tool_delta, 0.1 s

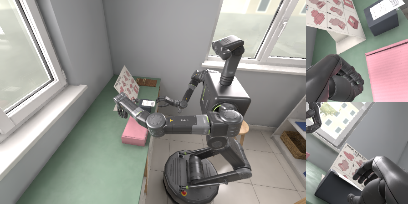R 72 794 1004, -86 50 11, -49 -87 6, 31, tips 15 24 124, 21 70 125, 4 70 125, -13 71 122, -28 73 109. L -178 732 767, 3 98 -17, 18 -17 -97, 0, tips 15 -42 124, 21 -52 126, 4 -49 125, -13 -51 122, -28 -53 109. Base. Camera 1611, 2 61 79, 100 -3 0

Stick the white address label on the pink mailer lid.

R501501499500500500499t500500500i500500500m500500500r500500500 L500500500500500500501t500497499i500503499m499501500r500500500l500499500 B500500500
